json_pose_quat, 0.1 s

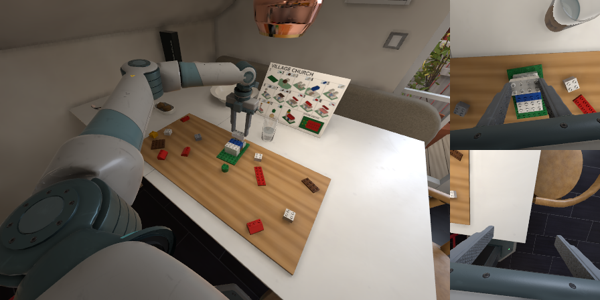R 420 -310 331, 0 0 -100, 0 -100 0, 128. L 660 394 95, 0 0 -100, 11 -99 0, 57. Base. Head 38 43. Camera 120 51 575, 57 45 -69, 62 -78 0
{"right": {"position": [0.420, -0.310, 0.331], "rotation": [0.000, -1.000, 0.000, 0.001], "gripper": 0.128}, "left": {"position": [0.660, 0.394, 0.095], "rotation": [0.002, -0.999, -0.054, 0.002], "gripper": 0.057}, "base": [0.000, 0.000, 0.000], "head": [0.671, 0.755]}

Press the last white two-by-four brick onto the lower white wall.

{"right": {"rotation": [0.000, -1.000, 0.000, 0.002]}, "left": {"position": [0.660, 0.393, 0.085], "rotation": [0.002, -0.998, -0.058, 0.003], "gripper": 0.047}}
